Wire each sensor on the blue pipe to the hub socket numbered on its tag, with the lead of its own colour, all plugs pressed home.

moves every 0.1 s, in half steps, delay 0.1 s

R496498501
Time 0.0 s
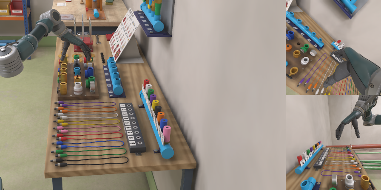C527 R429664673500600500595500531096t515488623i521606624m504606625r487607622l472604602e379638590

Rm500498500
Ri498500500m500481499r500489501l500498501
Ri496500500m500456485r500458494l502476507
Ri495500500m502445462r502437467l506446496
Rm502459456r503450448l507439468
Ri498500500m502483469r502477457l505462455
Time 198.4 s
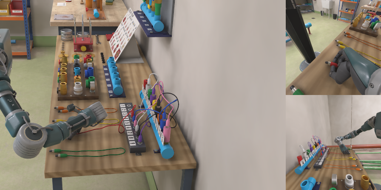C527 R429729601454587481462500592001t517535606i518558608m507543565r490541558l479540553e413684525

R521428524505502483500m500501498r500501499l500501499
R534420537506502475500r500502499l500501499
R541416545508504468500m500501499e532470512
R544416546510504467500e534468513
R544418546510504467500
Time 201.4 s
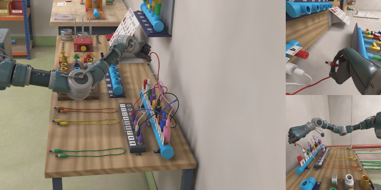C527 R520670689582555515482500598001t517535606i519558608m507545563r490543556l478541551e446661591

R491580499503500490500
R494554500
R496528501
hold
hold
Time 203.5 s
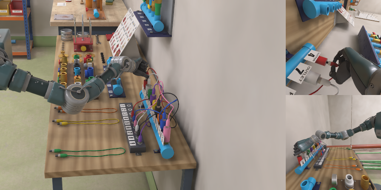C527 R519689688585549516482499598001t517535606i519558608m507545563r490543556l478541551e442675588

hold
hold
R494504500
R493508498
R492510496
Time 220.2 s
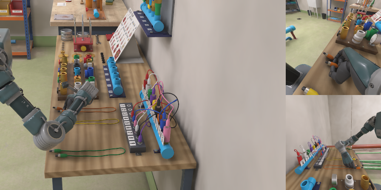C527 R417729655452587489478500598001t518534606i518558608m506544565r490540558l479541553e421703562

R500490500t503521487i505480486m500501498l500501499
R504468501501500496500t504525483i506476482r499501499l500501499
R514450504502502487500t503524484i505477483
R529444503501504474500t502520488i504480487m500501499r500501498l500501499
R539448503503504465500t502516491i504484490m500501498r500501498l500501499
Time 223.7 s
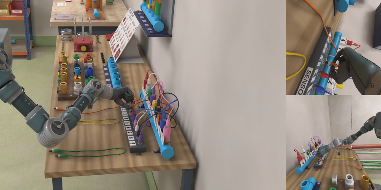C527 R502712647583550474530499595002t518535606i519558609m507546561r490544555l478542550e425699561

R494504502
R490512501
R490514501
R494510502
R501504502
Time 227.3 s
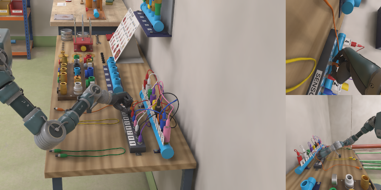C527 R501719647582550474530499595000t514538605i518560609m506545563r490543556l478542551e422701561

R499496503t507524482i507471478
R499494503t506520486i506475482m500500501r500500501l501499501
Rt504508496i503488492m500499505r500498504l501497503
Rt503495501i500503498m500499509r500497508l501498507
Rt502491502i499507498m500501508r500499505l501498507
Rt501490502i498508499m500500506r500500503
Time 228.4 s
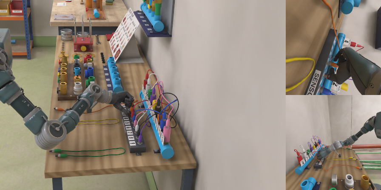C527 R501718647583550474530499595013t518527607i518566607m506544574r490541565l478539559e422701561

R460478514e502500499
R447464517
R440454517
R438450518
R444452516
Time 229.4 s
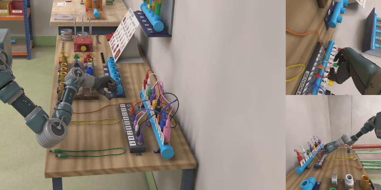C527 R480702652583550474530499595012t518528607i518566608m506544574r490540566l478539559e423702565

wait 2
R498500505501498502500
R494502508499496504500e508490497
R490504514498492507500e512486498
R488508519500490511500e516482498
R485510524501488515500e519480500
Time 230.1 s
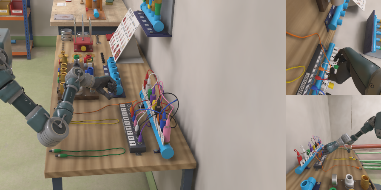C527 R479703655582553478526500597012t518528607i518566608m506544574r490540566l478539559e424700565

R480512528500484519500e522474501
R475514530499482522500e525470500
R470512530498482524500e527466499
R466512529497480529500e530460500
R461510529499480532500e531454498
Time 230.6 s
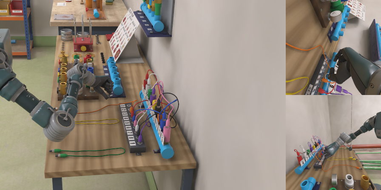C527 R473707662573568488511505599012t518528607i518566608m506544574r490540566l478539559e430693565

R456510524499480534500e531452498
R452508519498482537500e531448498
R450504514497484539500e529444498
R448498508496486542500e528438496
R444490505496488544500e525442498
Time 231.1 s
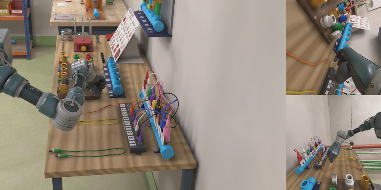C527 R461710667551586496494508599012t518528607i518566608m506544574r490540566l478539559e438680565

R443484501496490544500e522442496
R444478498496492544500e521436495
R447472495496496544500e519434493
R451464494496498544500e515436495
R454458495498500543500e511440494
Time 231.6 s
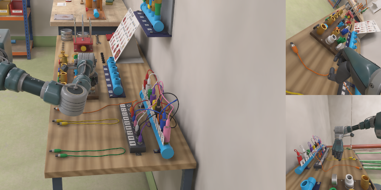C527 R444705666511599495482507598012t518528607i518566608m506544574r490540566l478539559e444663564

R458454496498504541500e508442493
R461450497499506539500e506442492
R465448497498506537500e504446492
R472448499499508534500e502452495
R477450500501508532500e502462495
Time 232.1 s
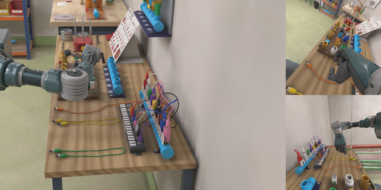C527 R433692664476597493484503599012t518528607i518566608m506544574r490540566l478539559e446647563

R480452503501508527500
R482458504500508523500
R486466503501508521500
R491468503502506516500
R492476503500504511500
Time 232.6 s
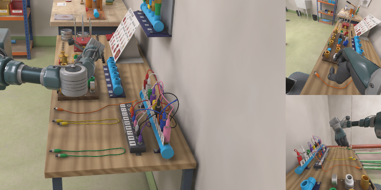C527 R429681665456590496491499600012t518528607i518566608m506544574r490540566l478539559e446642561

R492484503500502506500
hold
hold
hold
hold
R491518499498504501500
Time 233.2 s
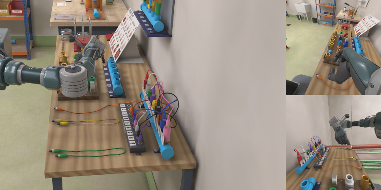C527 R428678665451587498493499600012t518528607i518566608m506544574r490540566l478539559e446642561

R486538496498510501500
R483550493500512500500
R483550493500510500500
R483552493500510500500
R482550496500512500500e494512483
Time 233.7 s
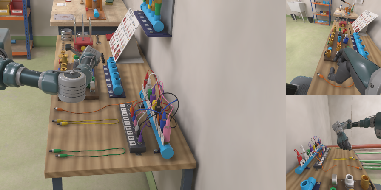C527 R425688663450587501501499600012t518528607i518566608m506544574r490540566l478539559e445646557

R481550494500512500500
R483548493500512500500
R483550493498512501500
R483550493497510499500
R483552493499510498500
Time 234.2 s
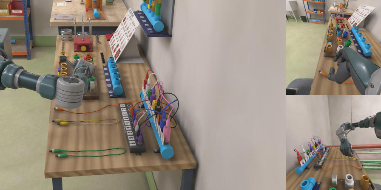C527 R420702661450586506512500599012t518528607i518566608m506544574r490540566l478539559e444650553

R481550494500512500500e495512491
R483550495500512500500e496510495
R483550495500512500500
R483552493500512500500
R481550494499510498500
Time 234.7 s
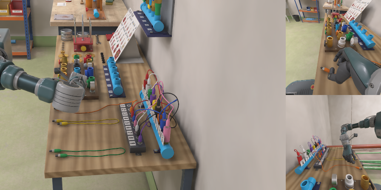C527 R416716660451586511522500598012t518528607i518566608m506544574r490540566l478539559e442654551

R478548497499508498500
R475546502
R477542506498502501500
R480536505
R489520504500500500500
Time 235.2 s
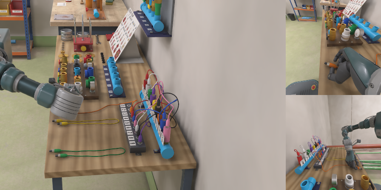C527 R411728660451586513527501596012t518528607i518566608m506544574r490540566l478539559e441661552

R494506502
hold
hold
Rt500501500i500498500
Rt500504500i500495500
hold
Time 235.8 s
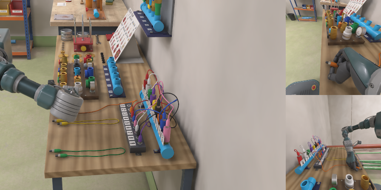C527 R410729660451586513527500596011t518528607i518565608m506544574r490540566l478539559e441663552

Rt500504500i501495500
Ri501495500
Rt500502500i501495500
Ri499500500
Rt501506496i501494496m500500499r500500499l501500499
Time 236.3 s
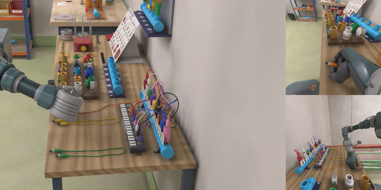C527 R410729660451586513527500596004t518532607i519559608m506544574r490540566l478539559e441663552

Rt502515491i503486491m500500497r500500497l501501498
Rt503521486i505479485l501500497
Ri505480486m500500497r500500497l501500497
Rt502519489i504481488m500500497r500500497l501500498
Rt501515492i503484491m500500497r500500497l500500498
Rt501510495i503488494m500500497r500500497l500500498
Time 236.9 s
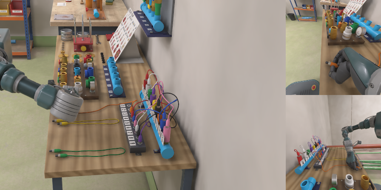C527 R410729660451586513527500596001t518534606i518558608m506544570r490540562l479539556e441663552

Ri502489494m500500497l500500498
Rm500500497r500501497l500501498
hold
Rm500500497r500501498l500501498
Ri501489493m500501498r500501498
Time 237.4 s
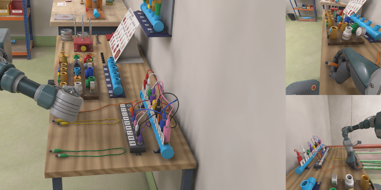C527 R410729660451586513527500596001t518534606i519558608m506544565r490541558l479540553e441663552

R500484500t502512493i502487492m500501498l500501499e504484499
R504458499499500496500r499501499e506466494
R521434493500498487500r499502499e505448483
R540422482498494477500t501513493l500501500e501432474
R553416475498492469500t501514492i503486491e496428465
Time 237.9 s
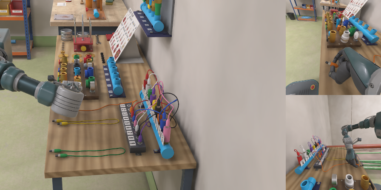C527 R413722659455588513526500597002t518534606i518558608m506545563r490542556l478541551e442657551

R558416473499492466500i503485491e491430467
R558418473499492466500t502517491i504483489
R560420471497492467500t501513493i502487492
R560420471496492465500
R561422470498494465500e476446468
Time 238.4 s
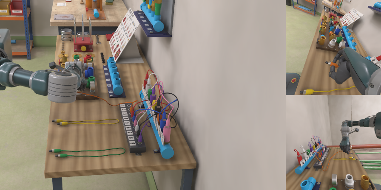C527 R430700651482598510518494598002t518534606i519558608m506545563r490543556l478542551e439639542

R567432468497494467500t502513493
R575442465498494469500
R582454463499494473500
R585464459500494475500
R587470459497494473500t504513492i497487491
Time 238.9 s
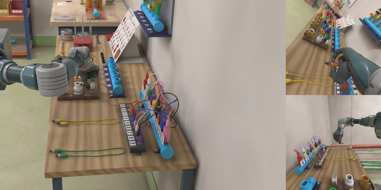C527 R450683642511599508510491599001t516534607i524557608m506545563r490543556l478542551e433630533

R587470459497494473500e485498482
R587470459498494475500e484496480
R587468459498494475500
R587468459499494473500
R587470459499494473500
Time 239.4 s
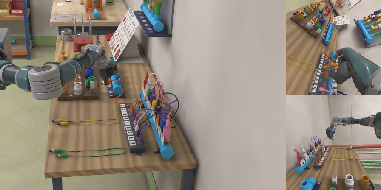C527 R475675631532594508503491600002t518534606i522557608m506545563r490543556l478542551e429630528

R587470459497496473500t504515492i500485490
R587470459497496473500t504513493i500486491
R587470459499494473500i500487491e503504503
R587470459500494475500i502487492
R587470459497494473500t501513493i502488492
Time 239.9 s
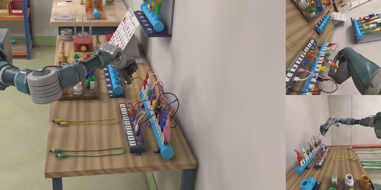C527 R501667620553584510495492600002t520534606i519557608m506545563r490543556l478542551e428632527

R587472459497494473500
R589472458499494473500i500487491
R587474459499496473500
R572502464498494469500i499486490
R553540471497494467500t502515492i502485490e499544498
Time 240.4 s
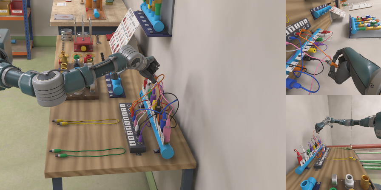C527 R526659608571570512489494599002t520534606i520557608m506545563r490543556l478542551e432636531

R527576480498494469500t501514493i502487492e492554488
R504592492499494473500t501513494e488562485
R491588499498496482500
R492568503
R495538504501500497500
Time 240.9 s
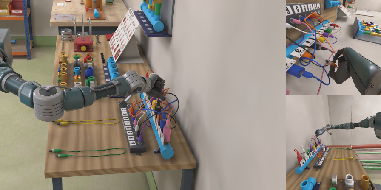C527 R534676604585551516483499598002t520534606i521557608m506545563r490543556l478542551e430650528

hold
R496500501
hold
hold
hold
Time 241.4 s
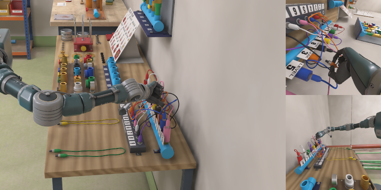C527 R533682604585550516482499598002t520534606i521557608m506545563r490543556l478542551e430653528

hold
R497496503
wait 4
R505504502
R511512502
R513520502
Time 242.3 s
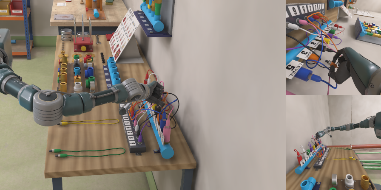C527 R534682604585550516483498598002t520534606i521557608m506545563r490543556l478542551e430653529

R510522503
R503520503
R497516510t500514492i501486492
R491510518
R491504522
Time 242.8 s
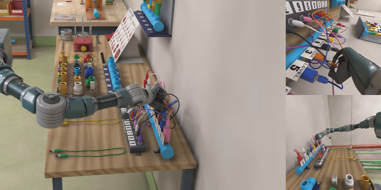C527 R537687605585550516483498598002t519534606i520557608m506545563r490543556l478542551e431657531

R494498508
R499496492
R500496489
R499498496
hold
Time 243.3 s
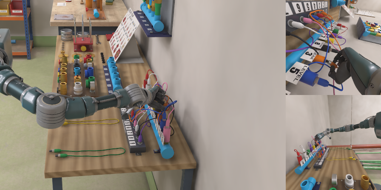C527 R536688605585550516483498598002t519534606i518557608m506545563r490543556l478542551e431657531

hold
hold
hold
hold
hold
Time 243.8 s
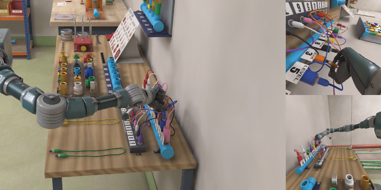C527 R536688605585550516482498598002t519534606i518557608m506545563r490543556l478542551e431657531

hold
R494500494
R492500488e495496491
Re496498495
R496498501
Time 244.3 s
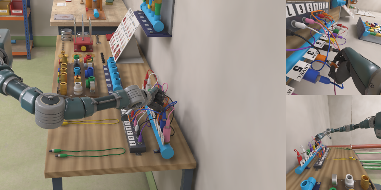C527 R536688603585550516483498598002t519534606i518557608m506545563r490543556l478542551e431657530

R498504505
R497504503
R499502503
R502500506
R505500507
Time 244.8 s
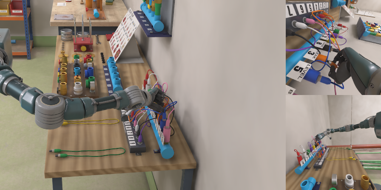C527 R536689604585550516483498598002t519534606i518557608m506545563r490543556l478542551e431657530

R505500507
R499502504
R494504500t501518490i504483489
Rt502520488i505480487
Rt502523486i505478484
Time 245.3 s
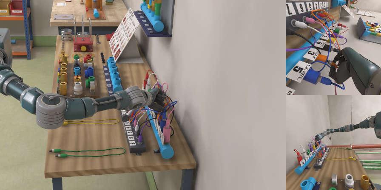C527 R536689604585550516483498598002t518534606i518557608m506545563r490543556l478542551e431658531

Rt503525483i506476481
Rt504528481i507474479
R496504501t504529479i507473477
R492504503
R488502502
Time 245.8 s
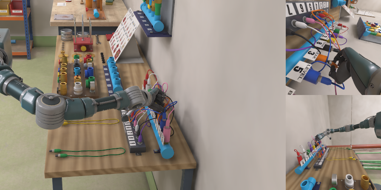C527 R536689604585550516483498598001t518535606i518558609m506545563r490543556l478542551e431658531

R484502503
R482502502
R480502503
R480502503
hold
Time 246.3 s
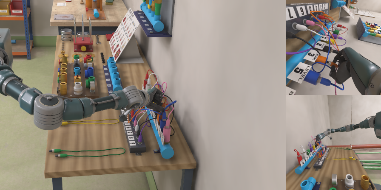C527 R534689604585550516483498598001t516535607i518558609m506545563r490543556l478542551e430657529

Rt505529477i507471475
hold
hold
hold
hold
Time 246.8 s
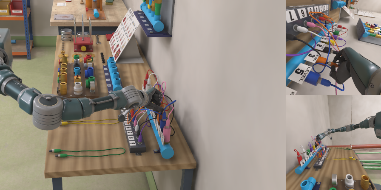C527 R533689604585550516483499598001t516536607i518558610m506545563r490543556l478542551e429657528

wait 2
R494496502
R494492502
R494492502
R492494503
R487494500t505525481i506473478m500501499l500500499
R478498499t504522485i505476483m500501498r500501498
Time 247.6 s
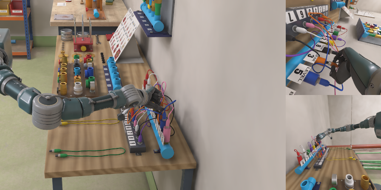C527 R532688604585550516482498598001t516536607i518558609m506545563r490543556l478542551e429656528

R474498499t503518489i504480487m500501498l500501498
R472500499t503515491i503483489m500500499l500500499e488488483
R477504500m500500501r500500501l501500500e492492488
R482510502
R489516504
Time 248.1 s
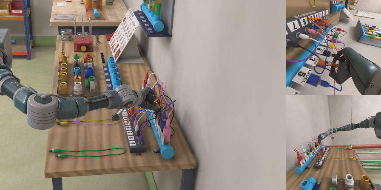C527 R526689603585550516482499598002t517535607i519557609m506546561r490544555l478543549e426654524

R494518506
R500512513
R503504516
R506498517
R507496514
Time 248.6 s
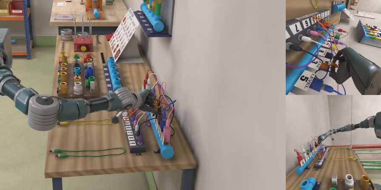C527 R527692606585550516483498598002t517535607i519557609m506546562r490544555l478543550e427655525

R503488509
R501480504
R500476500
R504476499
R514482491
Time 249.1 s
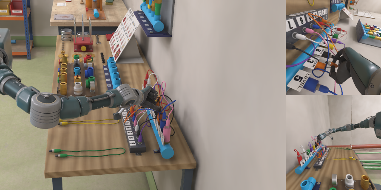C527 R528688607585550516482499598002t517535607i519557609m506546562r490544555l478543550e428654526

R523490486
R516496490
hold
R498496501
hold
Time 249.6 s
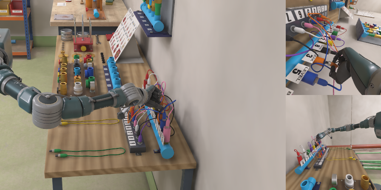C527 R532687604585550516482498598002t517535607i519557609m506546562r490544555l478543550e429655528

R499498503
R505504502
R512510504
R517508511
R516504516
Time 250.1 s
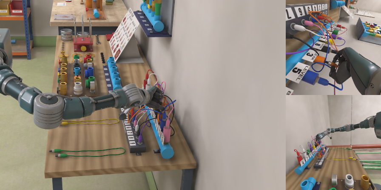C527 R534687605585550516483498598002t517535607i519557609m506546562r490544555l478543550e430656529

R508500510m500499501r500499500l500499501
R494496500
R484496491t503517490i503482488
R479498488t502516491i502483489
R485500493
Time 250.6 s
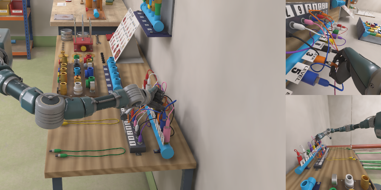C527 R534688605585550516482499598001t517535607i519557609m506545563r490543556l478542550e431657530

R492502496e499496496
R499502504
R504502505
R505502507
R502502506
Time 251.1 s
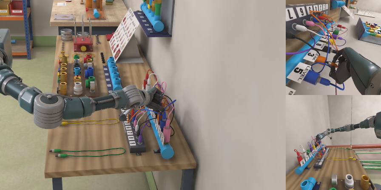C527 R534688604585550516483498598001t517535607i520557609m506545563r490543556l478542550e430656529

R499502503
R495504498
R493504498t503517490i502482488
Rt503520488i503480486
Rt504523485i504477483
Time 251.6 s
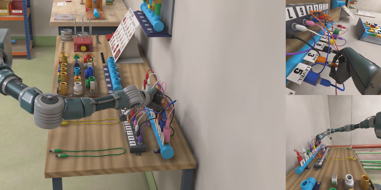C527 R534689604585550516483498598001t516535607i519557609m506545563r490543556l478542550e430657529

Rt504525483i505475481
Rt505527480i506473478
Rt506530478i507471475
R494504500
R489506500
